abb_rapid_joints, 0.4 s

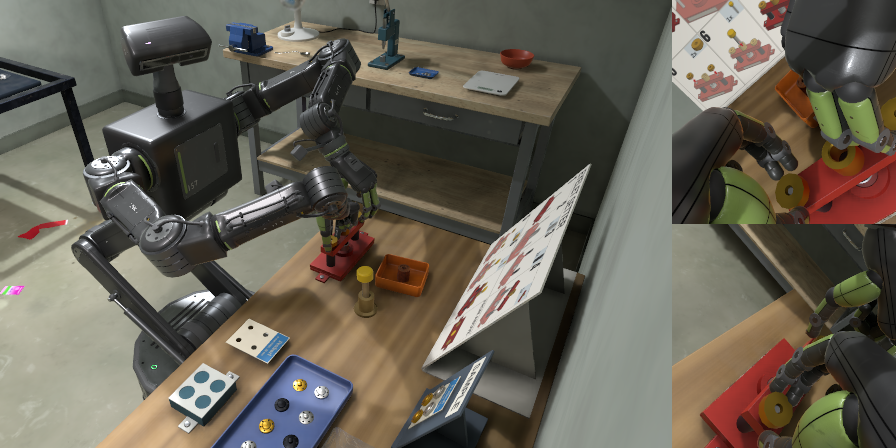R joints 92 23 -70 67 117 -92 -59, 510 -60 88, -1 1 -100, -31 95 1, 29, tips 15 24 124, 24 70 126, 6 67 125, -10 40 66, -21 39 60. L joints 123 26 -108 104 80 -71 79, 506 52 90, 1 1 -100, -100 3 -1, 30, tips 15 -24 124, 24 -69 125, 6 -70 125, -10 -40 66, -21 -39 59. Torso joints 230. Base. Camera 970 -806 761, -42 70 -59, 86 51 0
T_ROB_R: MoveAbsJ [92.1,23.3,-69.8,66.8,117.0,-92.0,-58.6], vmax, fine, tool0;
T_ROB_R: g_MoveTo 29.5;
T_ROB_R: Set_thumb [15.1,24.0,124.3];
T_ROB_R: Set_index [23.9,69.8,125.9];
T_ROB_R: Set_middle [5.8,67.3,124.8];
T_ROB_R: Set_ring [-9.8,40.2,65.9];
T_ROB_R: Set_little [-21.5,39.0,59.7];
T_ROB_L: MoveAbsJ [122.5,25.9,-107.6,104.5,80.5,-71.3,78.9], vmax, fine, tool0;
T_ROB_L: g_MoveTo 30.4;
T_ROB_L: Set_thumb [15.3,-24.1,124.1];
T_ROB_L: Set_index [23.5,-69.5,125.2];
T_ROB_L: Set_middle [6.1,-69.6,125.2];
T_ROB_L: Set_ring [-9.8,-40.2,65.8];
T_ROB_L: Set_little [-21.5,-39.0,59.2];
Set_torso [229.8];
Set_base [0.0,0.0,0.0];

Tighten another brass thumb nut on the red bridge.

T_ROB_R: MoveAbsJ [92.0,23.0,-69.6,66.9,116.8,-92.8,-58.9], vmax, fine, tool0;
T_ROB_R: g_MoveTo 8.1;
T_ROB_R: Set_thumb [16.4,43.1,119.8];
T_ROB_R: Set_index [22.3,58.7,123.4];
T_ROB_R: Set_middle [6.0,59.1,121.9];
T_ROB_R: Set_ring [-9.8,40.2,62.9];
T_ROB_R: Set_little [-20.5,39.0,56.7];
T_ROB_L: MoveAbsJ [123.0,25.5,-108.0,104.6,80.5,-71.2,79.2], vmax, fine, tool0;
T_ROB_L: g_MoveTo 8.0;
T_ROB_L: Set_thumb [16.8,-45.9,118.0];
T_ROB_L: Set_index [23.0,-60.0,122.8];
T_ROB_L: Set_middle [6.3,-59.6,121.2];
T_ROB_L: Set_ring [-9.8,-40.2,62.8];
T_ROB_L: Set_little [-20.5,-39.0,56.2];
Set_torso [228.9];
